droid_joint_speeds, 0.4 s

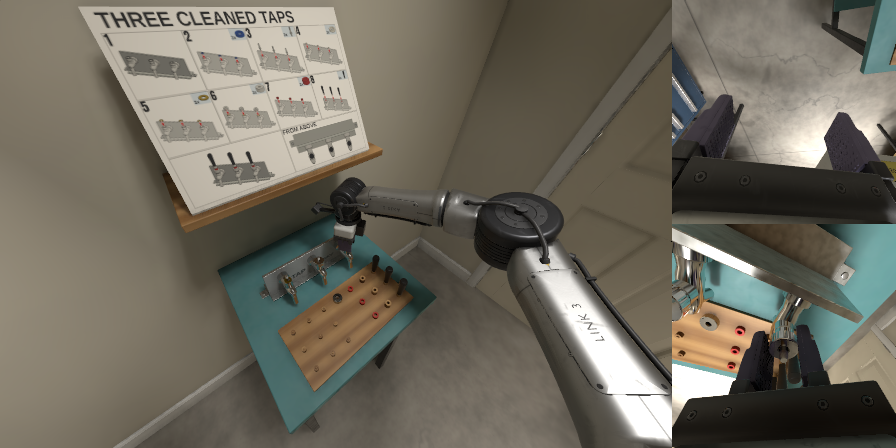R joints 97 27 -111 70 -77 76 167, 649 -201 917, 0 0 -100, 80 -60 0, 27. L joints -6 122 28 121 127 -89 40, 357 353 1175, 0 0 -100, 0 -100 0, 94. Torso joints 350. Base. Head -19 44. Camera 238 -27 1424, 68 -23 -69, -32 -95 0

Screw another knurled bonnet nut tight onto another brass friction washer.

[0.00, -0.01, 0.00, -0.02, 0.00, 0.00, -0.01, 0.55, 0.00, 0.00, 0.00, 0.00, 0.00, 0.00, 0.00, 0.00, 0.000, 0.000, 0.000, 0.000, 0.00, 0.00]
